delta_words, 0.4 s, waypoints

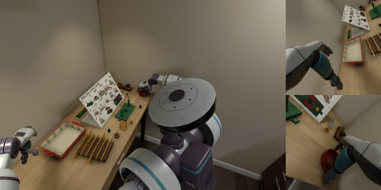R 65 987 1271, 10 97 22, -91 0 43, 82, tips 22 -12 152, 22 128 153, 8 55 93. L -541 730 447, -28 95 9, 18 15 -97, 119, tips 21 14 152, 30 -130 154, 6 -130 154. Base. Camera 1011, 4 63 78, 100 -6 0

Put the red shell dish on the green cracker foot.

R right 0 close 15t500512501i500490501m500500500 L right 0t500500500i500500500m500500500 B500500500
